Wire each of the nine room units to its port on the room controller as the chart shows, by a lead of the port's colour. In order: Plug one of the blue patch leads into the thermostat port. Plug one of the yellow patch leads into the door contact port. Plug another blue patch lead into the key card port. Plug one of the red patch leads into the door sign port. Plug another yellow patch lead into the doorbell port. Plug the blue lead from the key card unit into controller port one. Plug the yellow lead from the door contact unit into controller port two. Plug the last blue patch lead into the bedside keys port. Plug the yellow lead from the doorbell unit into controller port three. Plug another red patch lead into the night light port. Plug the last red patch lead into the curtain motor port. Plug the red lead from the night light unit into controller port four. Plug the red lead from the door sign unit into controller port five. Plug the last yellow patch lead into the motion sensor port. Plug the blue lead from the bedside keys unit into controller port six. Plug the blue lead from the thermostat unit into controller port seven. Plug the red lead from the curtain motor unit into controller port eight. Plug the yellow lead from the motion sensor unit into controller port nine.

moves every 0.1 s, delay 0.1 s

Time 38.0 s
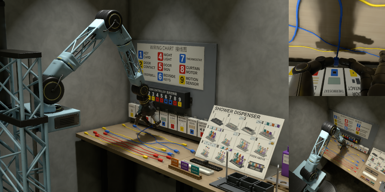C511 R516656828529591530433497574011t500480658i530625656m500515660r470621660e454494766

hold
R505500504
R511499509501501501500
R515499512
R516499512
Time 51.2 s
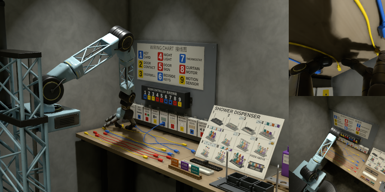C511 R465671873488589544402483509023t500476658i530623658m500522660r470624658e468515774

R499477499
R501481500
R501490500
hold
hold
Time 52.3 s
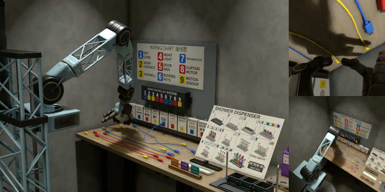C511 R464663875485589542401484501023t500476658i530623658m500522660r470624658e467512772

R498500514500484498500
R496500517500482498500
R497501518501481498500
R496500517501481498500
R497500515501483498500
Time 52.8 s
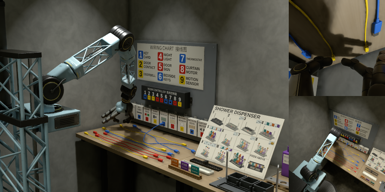C511 R462663882477590537405487472023t500476658i530623658m500522660r470624658e471521774

R497500512501486498500
R497500509501490499500
R498500506501494499500
R499500503501497500500
hold
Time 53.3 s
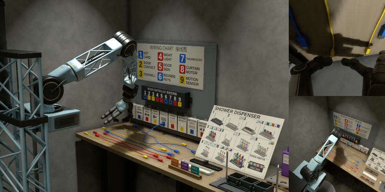C511 R460663887472590533412491453023t500476658i530623658m500522660r470624658e473526776

R501500500
hold
hold
hold
R502507501
R505515503
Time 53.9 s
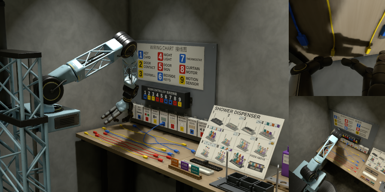C511 R461663887472590533412490453023t500476658i530623658m500522660r470624658e474527776

R505518504
R503515503500499500500
R501513501
R500511500
R500506500
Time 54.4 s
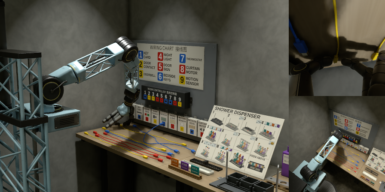C511 R463672889472590533413490452023t500476658i530624658m500522660r470624658e475534778

hold
hold
hold
R499502499t500503500m500497500r500501499
Rt500504500m500495500
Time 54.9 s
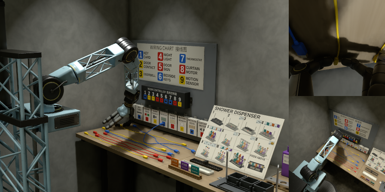C511 R463672889472590533413490452022t500477658i530624658m500522660r470623658e475534778

hold
Rt500503500m500495500
Rt500503501m500495501
R500502500
Rt500503501m500499500
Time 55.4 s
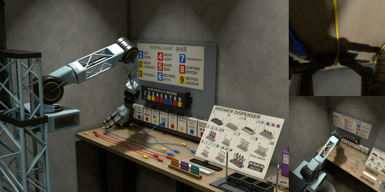C511 R463672889472590533413490452011t500481657i530624658m500515661r470623659e475534778

Rt500500499i500500499m500497498r500501499
Rt500502499i500497503m500494497r500498502
Ri500493506r500494505
Ri500492506r500493506
Ri500491507m500495498r500493505
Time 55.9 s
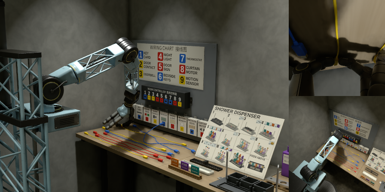C511 R463672889472590533413490452009t500482657i530621660m500514660r470618663e475534779

Rr500496503
R500502500i500492506r500497502
Rr500495503
R500498500t500506497m500488494r500498501
R500490500t500512493i500492506m500479487r500498501
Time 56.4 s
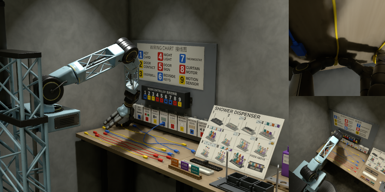C511 R462672888471590532413489452009t500482657i530619662m500513660r470609669e475534778

R502481499501502499500t500517490i500492506m500473481r500496502
R503475496500504499500t500516491i500492505m500475484r500493504
R507476489500508500500t500513493i500492505m500480488r500492505e493472489
R513482482500513501500t500509495i500492505m500485492r500492505
R518489476500518501500t500509496i500492505m500486493r500493504
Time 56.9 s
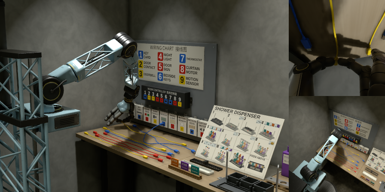C511 R465662886475590535409490460006t500482657i530606671m500512659r470602673e473522773

R520493473499521501500t500511494m500483490r500497501
R519495472499521501500t500513493i500497501m500480488
R520496472500521501500t500514492m500478486
R521496471500522501500t500516491i500499500m500476483r500498501
R521496471499522501500t500517489i500497501m500473481r500497501
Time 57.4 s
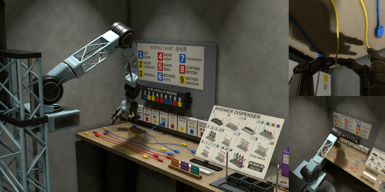C511 R476659871488590542401487497006t500482657i530599675m500512660r470597675e470509765

R521496472499521501500i500496501
R521497473500521501500i500496501
R521498473500522501500t500517490
R521498473500522501500
R521498473500521501500
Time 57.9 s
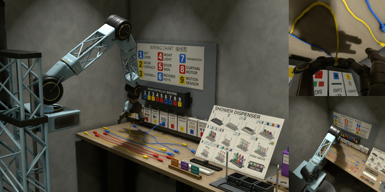C511 R487657856503590545408485537006t500483657i530594676m500512660r470594676e465500761

R522499473500521500500
R521499476500520500500
R519498481500517500500
R517499487500512500500
R515499497500507500500
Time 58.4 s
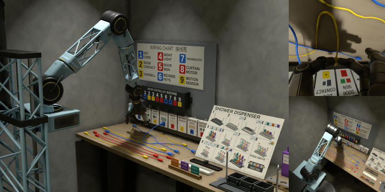C511 R499656844517589542427483566006t500483657i530594676m500512660r470594676e461496760

R510500503499504500500
Rt500516491m500475483
Rt500512493i500497502m500480487r500497501
Rt500509495i500495503m500485491r500495502
Rt500507496i500497501m500487493r500497501
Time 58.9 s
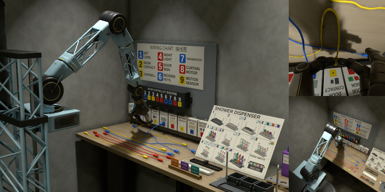C511 R502656844519589540431483570006t500483658i530592678m500512660r470592677e459496763

Ri500501500r500501500
Rt500508496i500503499
R500500501501500500500
Ri500501499m500487492r500501499
hold
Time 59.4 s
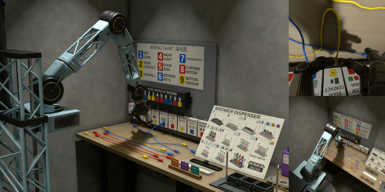C511 R502656844519589541431483570007t500482658i530593677m500512660r470593677e460496762

hold
hold
Ri500502499r500502499
Ri500514493r500514493
Ri500517491r500517491
Ri500516490r500516490
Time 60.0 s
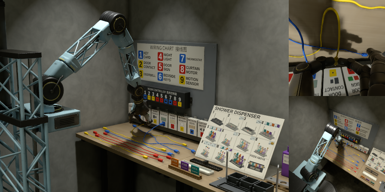C511 R502656844519589541430483570007t500482658i530605671m500512660r470605671e460496762

Ri500516489r500516489
Ri500513490r500513491
Ri500509493
Ri500506495r500507494
hold
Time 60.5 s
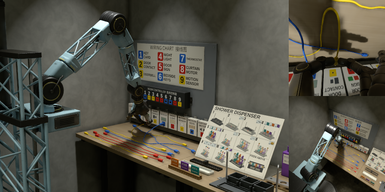C511 R502656844519589541430483570007t500482658i530623658m500512660r470623658e460496762

hold
R506499504
R511499508500501500500
R515499511500502500500
R516499512
